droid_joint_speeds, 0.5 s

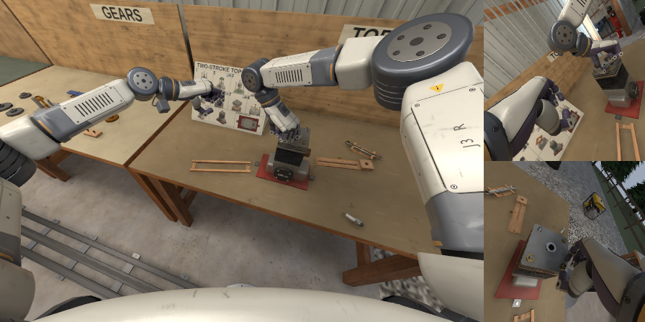R joints 108 7 -127 66 118 -105 172, 566 -139 219, 0 0 -100, -57 -82 0, 11, tips 17 28 106, 17 65 108, 6 43 74, -10 41 64, -22 40 58. L joints 81 46 -79 89 121 -34 -41, 639 84 292, 22 -45 -87, -39 77 -50, 10, tips 18 -29 106, 18 -65 108, 6 -44 74, -10 -40 66, -21 -39 59. Torso joints 767. Base. Head 0 50. Camera 126 0 633, 64 0 -77, 0 -100 0

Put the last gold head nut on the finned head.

[0.01, 0.01, 0.00, 0.00, -0.07, 0.00, -0.13, 0.69, -0.002, -0.028, 0.004, -0.004, 0.028, 0.002, 0.000, 0.000, 0.000, 0.000, -0.001, 0.002, 0.000, 0.000, 0.003, 0.00, 0.00, 0.00, 0.00, 0.00, 0.00, 0.00, 0.89, 0.000, 0.000, 0.000, 0.000, 0.000, 0.000, 0.000, 0.000, 0.000, 0.000, 0.000, 0.000, 0.000, 0.000, 0.000, 0.000, 0.000, 0.000, 0.000, 0.00, 0.00]
